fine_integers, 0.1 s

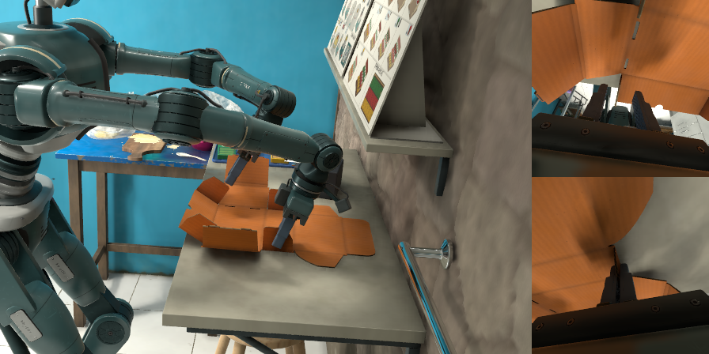R 542 -196 26, -34 2 -94, -8 -100 1, 2. L 440 25 78, -45 4 -89, -11 -99 2, 40. Base. Camera 443 -1379 603, 5 94 -35, 100 -3 7
54226,-19628,2609,-30832,1328,5381,219,44007,2466,7788,-30400,1783,7277,3989,0,0,0

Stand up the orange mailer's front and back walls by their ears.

54217,-19604,2619,-30955,1212,5105,41,44340,2409,9322,-30582,3369,6234,4789,-18,2,-1
